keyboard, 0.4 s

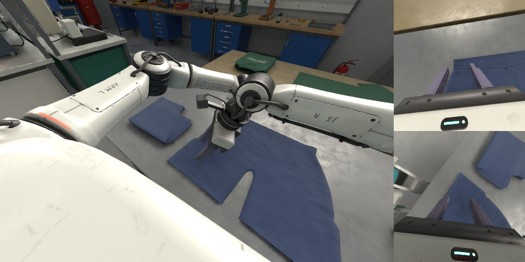R 16 381 252, -37 92 11, 22 -3 98, 64. L 241 461 527, 32 85 42, 79 0 -61, 67. Base. Head 31 49. Camera 532, 0 75 66, 100 0 0

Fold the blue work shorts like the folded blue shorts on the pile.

R> a53 f50 w26 i2 e13 j6 x9 L> d4 f5 w2 x8
